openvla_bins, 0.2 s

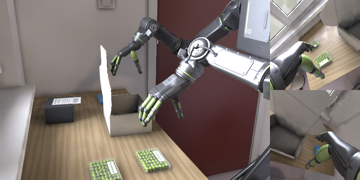R -35 -79 1151, 3 96 27, -98 7 -17, 96, tips 15 -12 123, 21 106 124, 4 106 125, -13 107 122, -28 104 102. L 81 81 776, 0 93 36, 98 -8 20, 96, tips 15 12 123, 21 -106 124, 4 -106 125, -13 -107 122, -28 -104 102. Base. Camera 458, -1 -95 -31

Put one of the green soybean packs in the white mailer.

106 142 157 125 123 127 255 128 128 128 128 128 128 128 128 128 128 128 128 128 128 128 115 158 134 133 119 126 255 128 128 128 128 128 128 128 128 128 128 128 128 128 128 128 128 128 128
